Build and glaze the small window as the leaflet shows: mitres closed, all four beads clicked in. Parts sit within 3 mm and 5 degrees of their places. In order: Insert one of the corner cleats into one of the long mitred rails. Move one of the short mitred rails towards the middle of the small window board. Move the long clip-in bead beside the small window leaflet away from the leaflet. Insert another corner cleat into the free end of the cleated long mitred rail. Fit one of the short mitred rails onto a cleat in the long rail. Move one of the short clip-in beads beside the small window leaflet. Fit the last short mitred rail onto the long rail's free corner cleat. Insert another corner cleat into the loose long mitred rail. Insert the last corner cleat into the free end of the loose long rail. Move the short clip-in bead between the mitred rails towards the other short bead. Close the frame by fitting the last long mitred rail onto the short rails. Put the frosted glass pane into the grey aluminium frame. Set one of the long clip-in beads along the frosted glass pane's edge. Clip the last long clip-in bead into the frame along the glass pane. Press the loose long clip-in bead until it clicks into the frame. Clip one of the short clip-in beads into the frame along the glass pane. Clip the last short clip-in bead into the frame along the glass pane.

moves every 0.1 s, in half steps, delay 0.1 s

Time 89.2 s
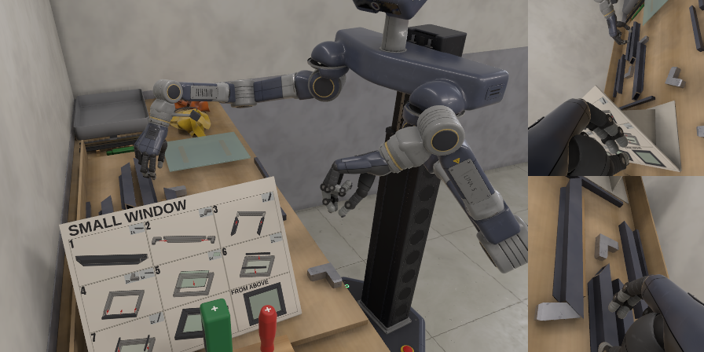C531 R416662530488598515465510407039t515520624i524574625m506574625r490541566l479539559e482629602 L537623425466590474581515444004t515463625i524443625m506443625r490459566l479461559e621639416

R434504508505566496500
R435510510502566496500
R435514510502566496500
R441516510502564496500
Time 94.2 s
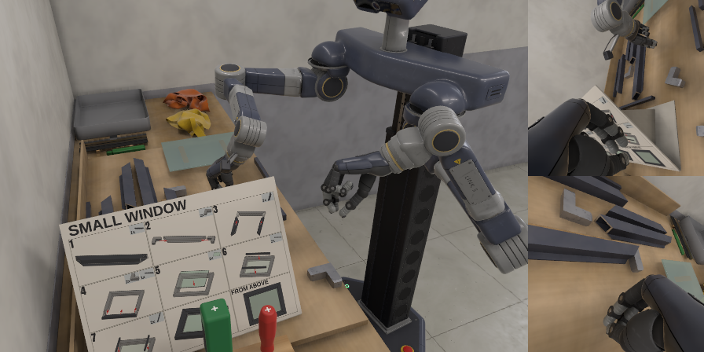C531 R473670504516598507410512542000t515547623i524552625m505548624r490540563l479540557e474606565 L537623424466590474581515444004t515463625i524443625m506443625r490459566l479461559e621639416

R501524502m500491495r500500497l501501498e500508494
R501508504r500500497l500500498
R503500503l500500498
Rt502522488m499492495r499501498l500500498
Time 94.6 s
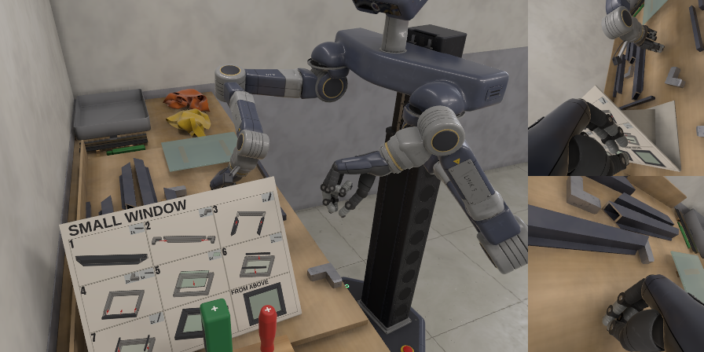C531 R474677504517598507410512543000t516549622i525553625m506546623r491540560l479541554e475606563 L537623424466590474581515444004t515463625i524443625m506443625r490459566l479461559e621639416

Rt501520490i496487495m499493496
R500484503t501511494i497494497m500500498r500501500
R500464503t500489501i500509501m501517503r500500503l500500503e501470504
R501452504t500473503i500522501m501526504r500502506l500499504e504450502
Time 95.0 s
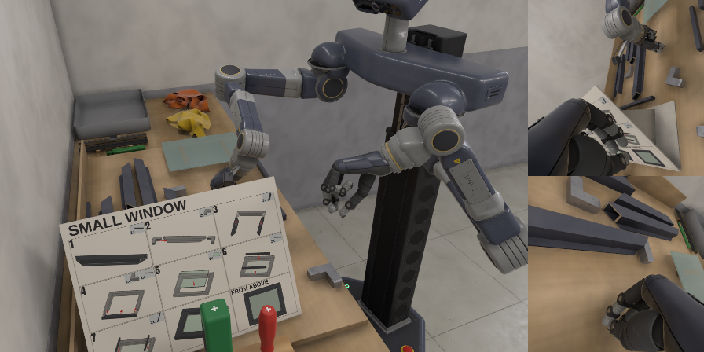C531 R475675503517598507410513543000t515551622i525552625m504545622r490541558l479541552e475606563 L537623424466590474581515444004t515463625i524443625m506443625r490459566l479461559e621639416

R503450503t499467503m501526503r500500507l500499503e509438498
R501452502t498472502i499514499m501518501l501498503e510442499
R501456502i499508499m501511500r500499503l501499503e508458501
R501474502i499505499e504480502
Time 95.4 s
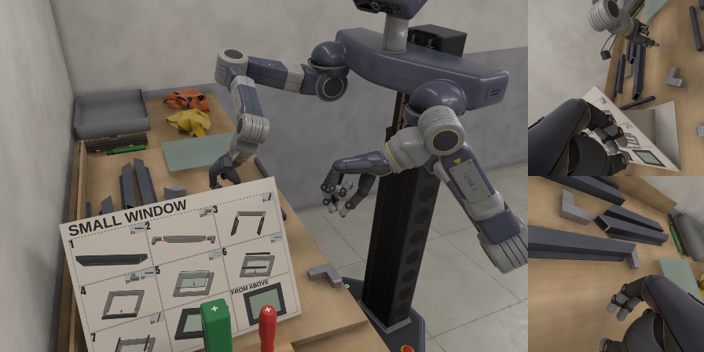C531 R475665504517598507410512543036t515521624i525573626m506572625r490541565l479539556e476593563 L537623424466590474581515444004t515463625i524443625m506443625r490459566l479461559e621639416

R500490503t500498500
Rl500500501
hold
hold
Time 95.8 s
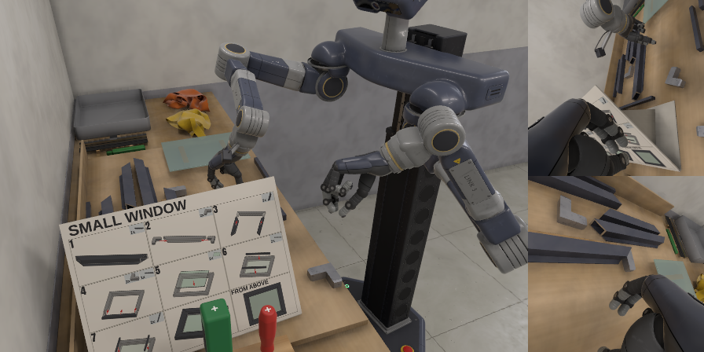C531 R474661504517598507410513543048t515515624i524578625m507578625r490540566l479539559e477591563 L537623424466590474581515444004t515463625i524443625m506443625r490459566l479461559e621639416

hold
hold
R501500504
hold
R500500503
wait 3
Re494526502
Re490548506
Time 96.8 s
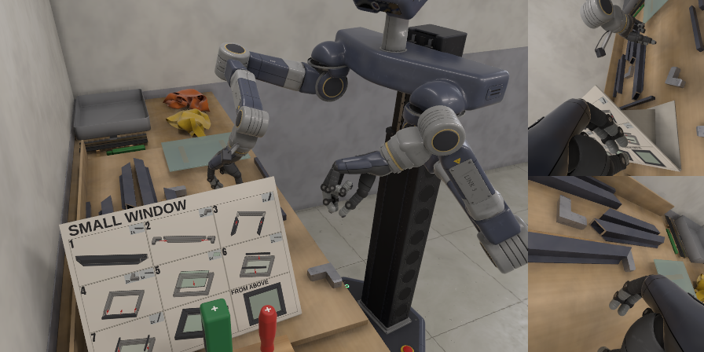C531 R474661504517598507410513543048t515515624i524578625m507578625r490540566l479539559e477591564 L537623424466590474581515444004t515463625i524443625m506443625r490459566l479461559e621639416

Re490556506
hold
Re497516503
hold
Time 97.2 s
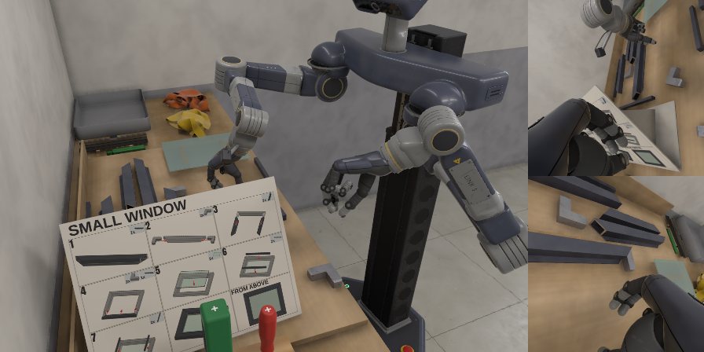C531 R474661504517598507410513543048t515515624i524578625m507578625r490540566l479539559e475601565 L537623424466590474581515444004t515463625i524443625m506443625r490459566l479461559e621639416

hold
hold
R475492513498494501500t500503500i500499500m500498500e503470516
R444484523500486503500t501513499i499494500m500494499r500500498l500501499e507442533
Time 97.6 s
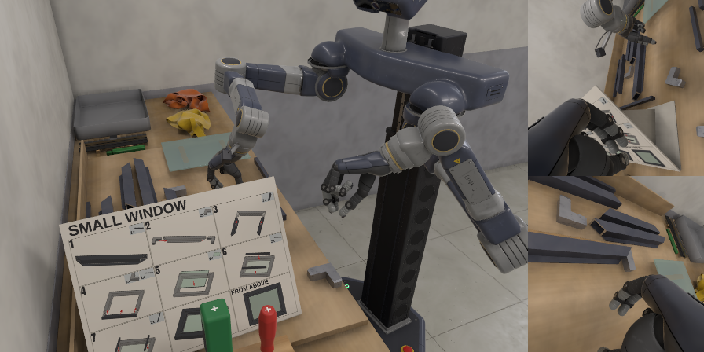C531 R474661504517598507410513543048t515515624i524578625m507578625r490540566l479539559e475601565 L537623424466590474581515444004t515463625i524443625m506443625r490459566l479461559e621639416

R422478534501478502500t500504500i500499500m500498500r499500500l500501500e510442549
R406474540500474500500t501513497i499493499m500493498r500500498l500501499e508466559
R398478544500472503500t500496500i501500500m500500501r500500501l500500501e503496563
R397484542500470503500m500501500
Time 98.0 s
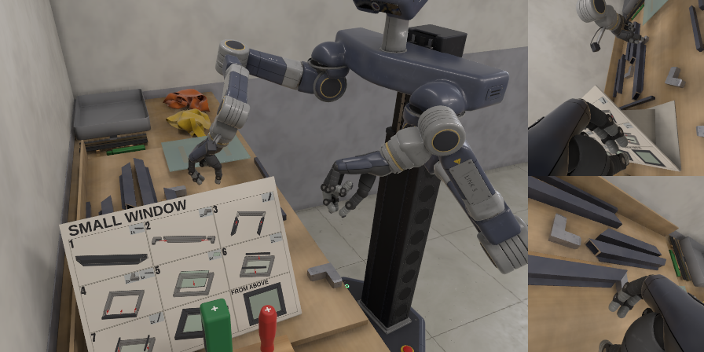C531 R458657510515598510405512529036t515523624i523575625m506574625r490540565l479540559e476590575 L537623424466590474581515444004t515463625i524443625m506443625r490459566l479461559e621639416

R397492542500470503500i500502501m500503501
R397496542500472503500
R397504542500472503500e503516534
R398514544498472504500e502518527
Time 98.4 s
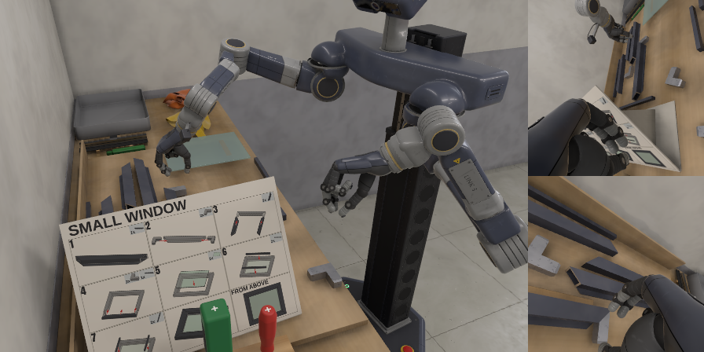C531 R431655520511598514401510504040t515519624i523574626m507575625r490540566l479539560e477593588 L537623425466590474581515444004t515463625i524443625m506443625r490459566l479461559e621639416

R398522544498472504500
R401528541500472503500
R402532538498472504500
R407534536498472504500
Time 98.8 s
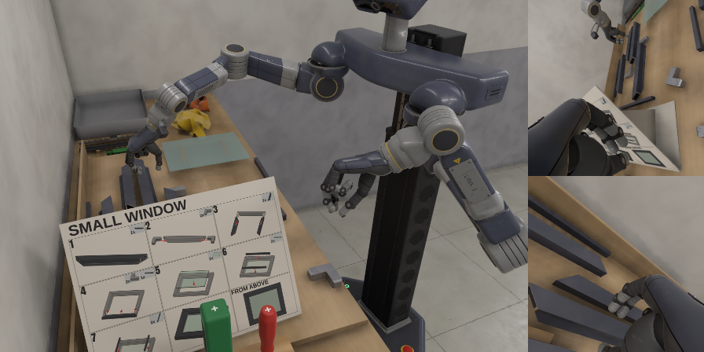C531 R411659528507599515402509485040t515519624i523574626m507575625r490540566l479539560e476599590 L537623425466590474581515444004t515463625i524443625m506443625r490459566l479461559e621639416

R428530529500478503500
R449522520500486503500
R475512511500492503500
hold
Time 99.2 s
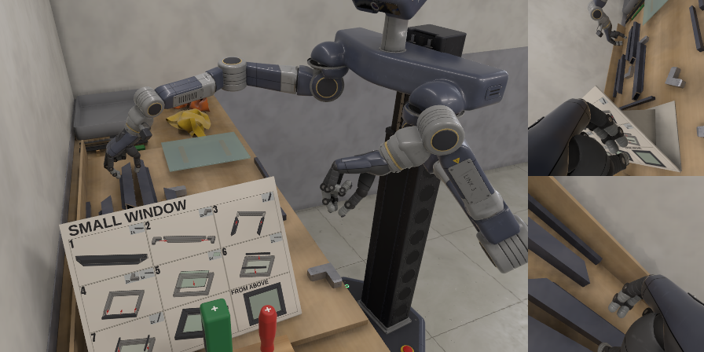C531 R393666534503599516405508469040t515519624i523574626m507575625r490540566l479539560e475608587 L536623425466590474581515444004t515463625i524443625m506443625r490459566l479461559e621639416

R503498500
hold
R503502500
R502518499e500506494
